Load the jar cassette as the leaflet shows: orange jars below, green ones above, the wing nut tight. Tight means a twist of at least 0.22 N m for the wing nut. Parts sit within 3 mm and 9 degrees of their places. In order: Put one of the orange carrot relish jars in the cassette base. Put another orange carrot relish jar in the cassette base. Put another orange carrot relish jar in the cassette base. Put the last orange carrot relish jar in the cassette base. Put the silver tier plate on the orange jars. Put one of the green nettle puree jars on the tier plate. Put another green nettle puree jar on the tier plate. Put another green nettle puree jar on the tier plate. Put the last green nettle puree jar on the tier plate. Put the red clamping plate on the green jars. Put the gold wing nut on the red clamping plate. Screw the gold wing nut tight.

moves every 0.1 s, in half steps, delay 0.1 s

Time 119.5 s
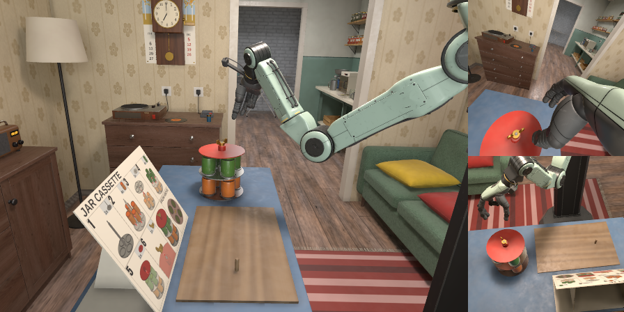C520 R506557536468594508524500597073t519511649i531602650m508602650r487549579e566568466

R586508491504486527500t500488500i500511500m500511500
R591518490504486527500t500489500i500510500m500511500
R584518491504488524500t500489500i499506501m500511500
R568514495501490518500t500490499i500510500m500511500
R540510498498494510500
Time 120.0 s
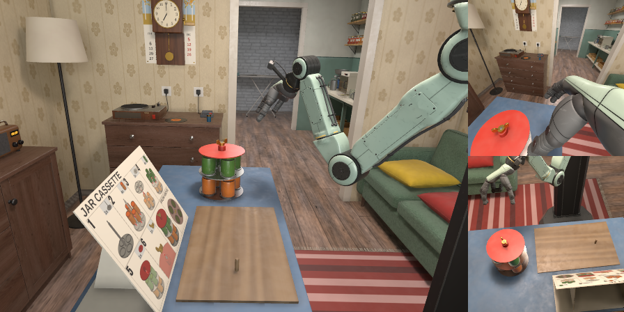C520 R528559533445583507512499599108t519492649i531618650m508620650r487549579e589585463

R513506502
hold
Ri500501500
hold
hold
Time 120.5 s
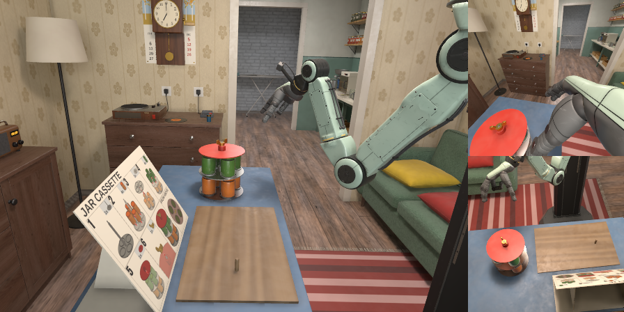C520 R531559533443582506510500599115t519487648i531626649m508625650r487549579e594588463

hold
R501502501
hold
hold
R500502500
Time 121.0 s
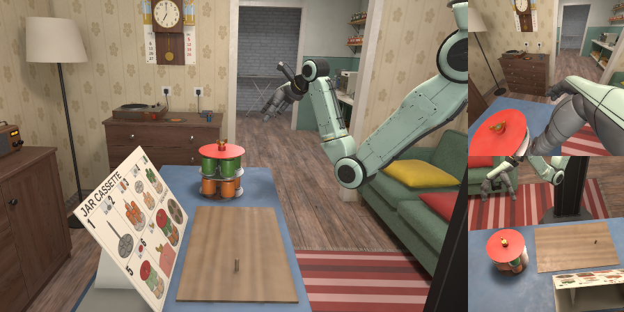C520 R531559534443582506510500599115t519487648i531625649m508625650r487549579e594588463

hold
hold
hold
hold
hold
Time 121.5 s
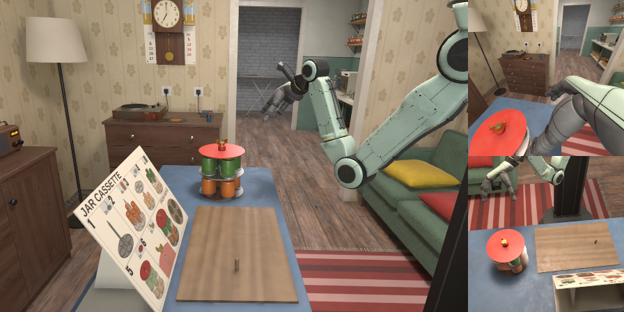C520 R531559534443582506510500599115t519487648i531625649m508625650r487549579e594588463

done
